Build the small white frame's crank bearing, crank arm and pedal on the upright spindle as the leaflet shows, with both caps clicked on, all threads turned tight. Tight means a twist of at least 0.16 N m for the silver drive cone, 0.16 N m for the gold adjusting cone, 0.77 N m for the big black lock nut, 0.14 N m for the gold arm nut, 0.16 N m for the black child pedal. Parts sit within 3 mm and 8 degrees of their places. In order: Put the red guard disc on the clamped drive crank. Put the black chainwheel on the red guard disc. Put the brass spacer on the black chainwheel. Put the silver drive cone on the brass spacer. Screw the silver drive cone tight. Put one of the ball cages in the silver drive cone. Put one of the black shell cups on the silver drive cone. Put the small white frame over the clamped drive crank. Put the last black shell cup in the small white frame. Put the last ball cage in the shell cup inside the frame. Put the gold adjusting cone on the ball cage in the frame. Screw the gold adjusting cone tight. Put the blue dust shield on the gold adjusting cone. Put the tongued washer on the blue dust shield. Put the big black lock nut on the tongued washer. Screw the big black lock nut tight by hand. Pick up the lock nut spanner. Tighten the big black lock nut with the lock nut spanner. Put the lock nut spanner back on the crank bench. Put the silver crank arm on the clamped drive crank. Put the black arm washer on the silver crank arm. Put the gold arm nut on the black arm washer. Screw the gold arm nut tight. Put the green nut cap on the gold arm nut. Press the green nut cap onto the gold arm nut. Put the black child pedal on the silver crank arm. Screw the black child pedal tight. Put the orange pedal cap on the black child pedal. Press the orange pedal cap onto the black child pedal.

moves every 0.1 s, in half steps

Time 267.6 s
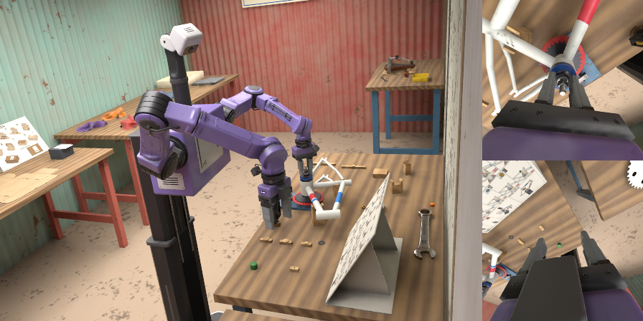C520 R503664548500600500429500430069e429568545 L543696705500600500404500474029e496619771

L498500499500500500515
hold
hold
L500500500
L500500500500492500500
L500500500500476500500
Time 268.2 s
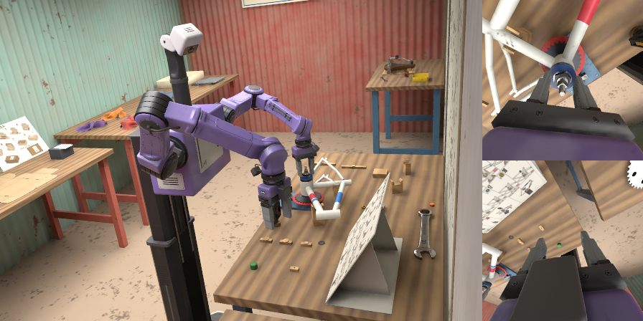C520 R503664548500600500429500430069e429569545 L542696705500600500404500472044e496619771

L500500500500448500500
L500500500500416500500e496512505
L500500500500388500500
L500500500500374500500
L500498500500368500500
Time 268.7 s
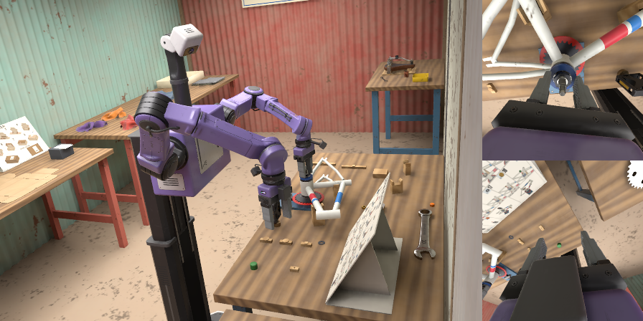C520 R503664548500600500429500430069e429569546 L542697705500600500443500418044e496619771

Re501500498 L500500500500366500500e496508502
L500500500500366500500
L499500502500364500500
L500500500501364498500
L499500502500366500500
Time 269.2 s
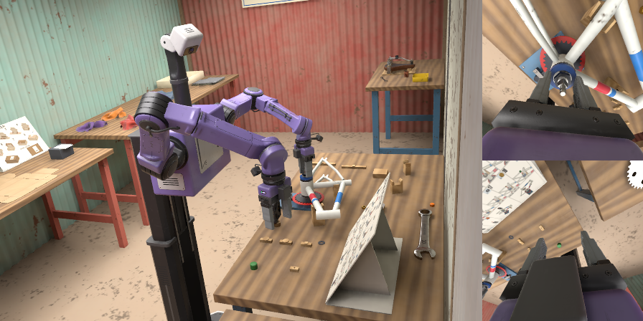C520 R503664548500600500429500430069e429569545 L542697705500600500546500411044e495621771

L500500500500366500500
L500500500500366500500
L500500500502366501500
L500498500500366500500e504492501
L500498500500366500500e502500501
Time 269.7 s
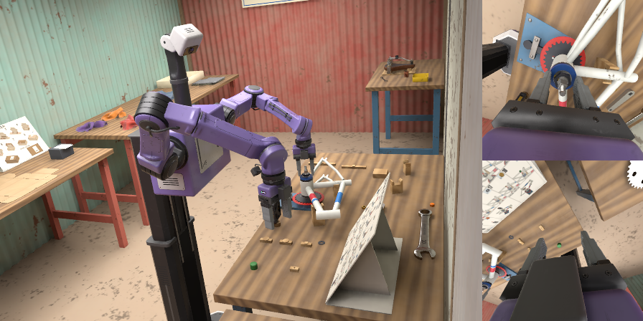C520 R503664548500600500429500430069e429569545 L543697705500600500600500499044e496619771

L497500500500364500500
L499502502500364500500e499504502
L500500500500366500500e498504503
L500500500500366500500e499502502
L500500500500366500500e499500502
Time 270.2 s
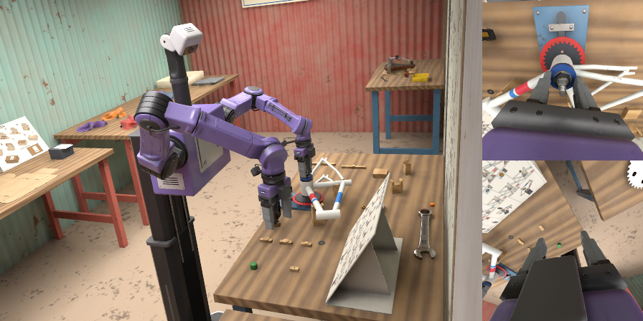C520 R503664548500600500429500430069e429569545 L542697705500600500548500588044e495620771

L500498500500366500500e500502500
L500498500500366500500
L500500500500364500500e499500502
L500500500500364500500e499500502
L498500499500366500500e499500502
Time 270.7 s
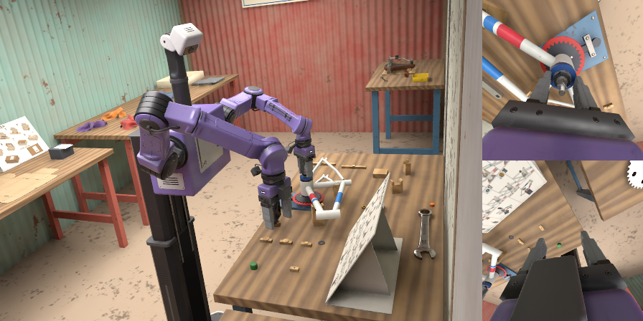C520 R503664548500600500429500430069e429569545 L542696705500600500445500583044e495620771

L498500499500366500500e499500502
L500500500500384500500
L500500500500416500500e499502502
L501500498500442500500
L498502493500458500500e517458488
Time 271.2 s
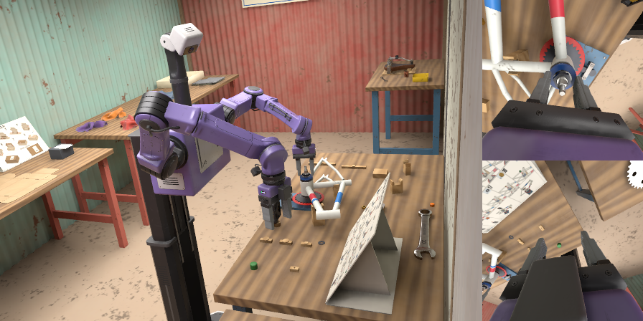C520 R503664548500600500429500430069e429569545 L542696705500600500401500516044e496620771

L498500496500460500500e532380464
L499500502500460500500e540318428
L502496507500458500500e539310396
L502496504500456500500e532340379
L503496500500464500500e522392399
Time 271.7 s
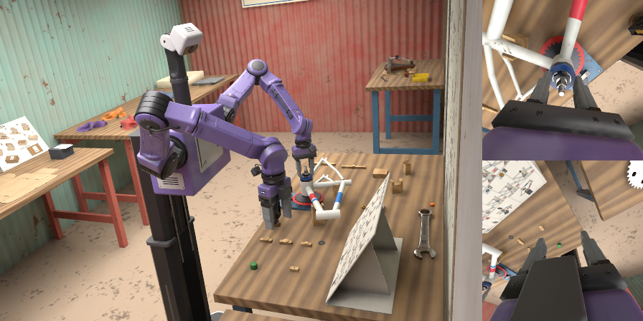C520 R503664548500600500429500430069e429568545 L542697705499600500401499483044e504585754

hold
L502500501498494499460
L500500503498498499460
L499500502500500500460
L499500502500500500490
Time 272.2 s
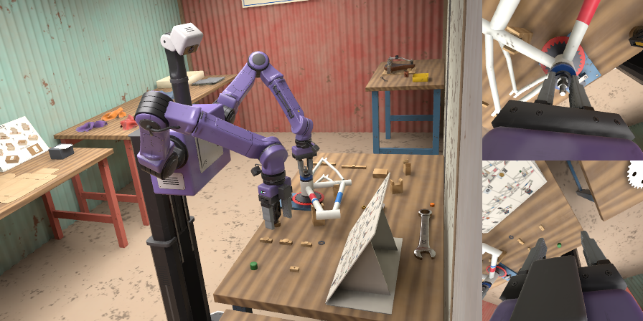C520 R503664548500600500429500430069e429568545 L543696705500600500404500474029e505579747

L499500502500510500490e500494493
L499500502500526500490e503488482
L499500502500554500500e505482474
L499500502500588500500e503492487
L499500502500616500500e497516520
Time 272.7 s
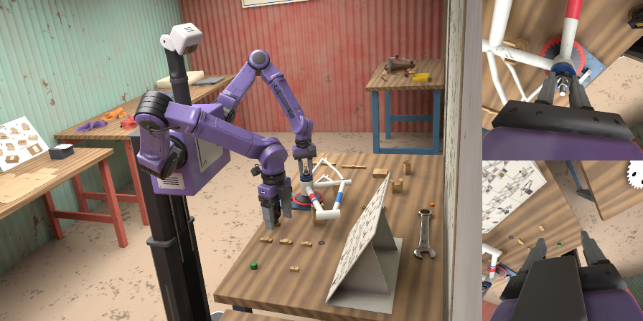C520 R503664548500600500429500430069e429568545 L543697705500600500400500495029e506576744

L499500502500632500500e492538550
L499500502500636500500e491550558
L499500502500638500500e490552556
L499500502500638500500e488552551
L499500502500638500500e488552546
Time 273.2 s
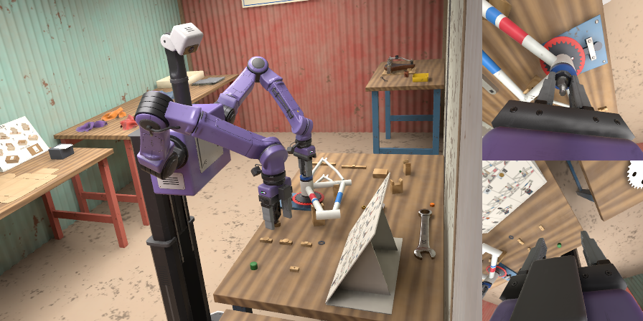C520 R503664548500600500429500430069e429568545 L543697705500600500446500584029e504586755

L499500502500638500500e488552541
L499500502500638500500e489550537
L499500502500638500500e490550533
L499500502500638500500e488548529
L499500502500640500500e488548526
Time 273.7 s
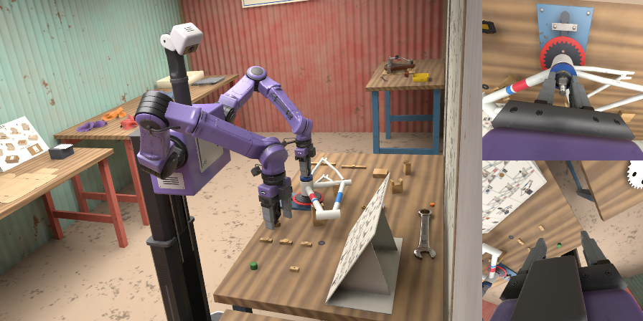C520 R503664548500600500429500430069e429568545 L543697705500600500560500580029e501598764

L499500502500640500500e490550523
L499500502500638500500
L499500502500638500500e489542517
L499500502500638500500e487546517
L499500502500638500500e488550516
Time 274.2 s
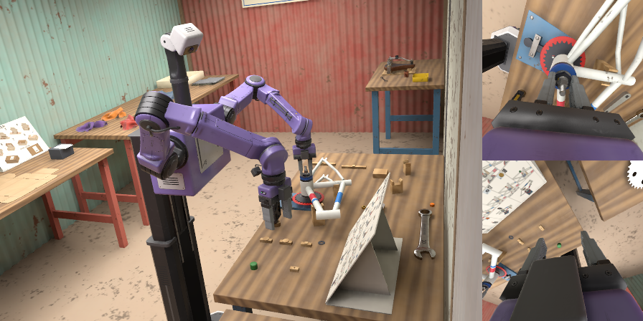C520 R503664548500600500429500430069e429569545 L543697705500600500598500482029e498609769

L497500500500638500500e489556514
L498500499500638500500e488562516
L499500502500638500500
L499500502500638500500
L499500502500640500500
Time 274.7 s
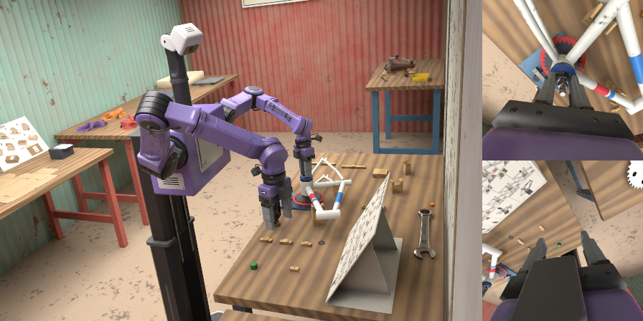C520 R503664548500600500429500430069e429569545 L543697705500600500529500404029e495620771

L499500502500638500500
L499500502500636500500
L499500502500632500500
L499500502500614500500
L499500502500584500500
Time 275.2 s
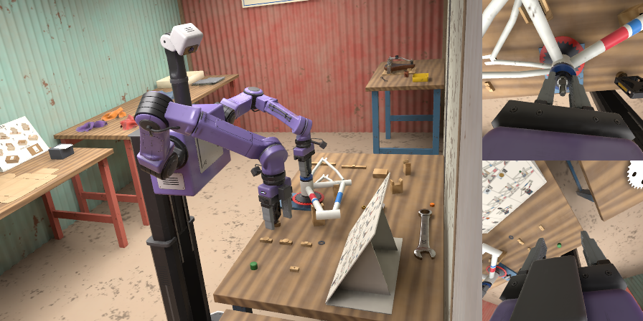C520 R503664548500600500429500430069e429569545 L543697705500600500431500427029e495621772

L499500502500552500500
L499500502500526500500
hold
hold
hold
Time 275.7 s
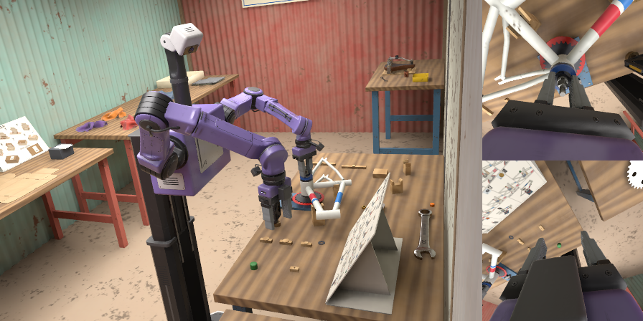C520 R503664548500600500429500430069e429569545 L543697705500600500416500446029e495621772

L499500502500500500515
hold
hold
hold
L500500497500490500500
